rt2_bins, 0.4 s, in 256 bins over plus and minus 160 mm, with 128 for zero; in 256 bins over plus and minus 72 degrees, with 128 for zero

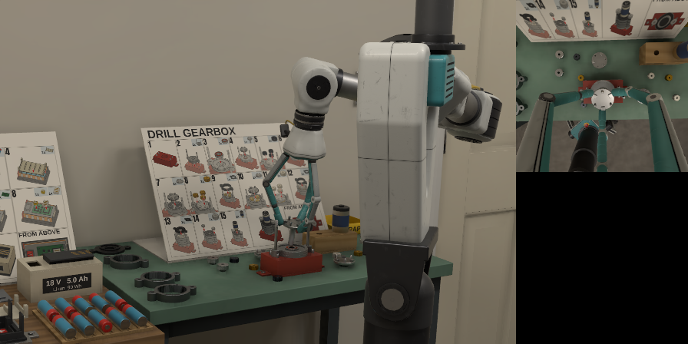R 276 -407 104, 13 -11 -98, -94 -31 -9, 41, tips 0 -25 199, 24 14 199, -23 14 199. Base. Camera -153 1188 500, 30 -94 -18, -95 -31 4

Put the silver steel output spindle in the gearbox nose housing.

0 127 129 124 128 128 128 217 128 128 128 128 128 128 128 128 128 128 128 128
